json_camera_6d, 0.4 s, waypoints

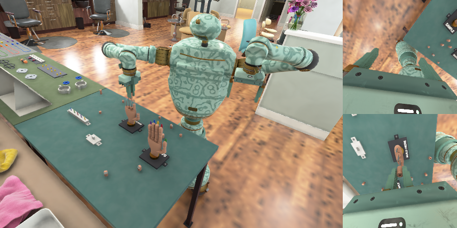R -217 -105 1026, -7 81 58, 59 -44 68, 15. L 313 -77 847, -7 81 58, -97 -20 17, 110. Base. Camera 749, 7 -81 -58
{"right": {"position": [-0.217, -0.105, 1.026], "rotation": [-0.804, -0.390, 0.450, 0.591, -0.435, 0.679], "gripper": 0.015}, "left": {"position": [0.313, -0.077, 0.847], "rotation": [-0.249, 0.549, -0.798, -0.966, -0.198, 0.165], "gripper": 0.110}, "base": [0.000, 0.000, 0.000]}

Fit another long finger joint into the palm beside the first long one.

{"right": {"position": [-0.219, -0.079, 1.045], "rotation": [-0.803, -0.390, 0.450, 0.591, -0.435, 0.679], "gripper": 0.012}, "left": {"position": [0.313, -0.076, 0.847], "rotation": [-0.249, 0.549, -0.798, -0.966, -0.198, 0.165], "gripper": 0.110}, "base": [0.000, 0.000, 0.000]}
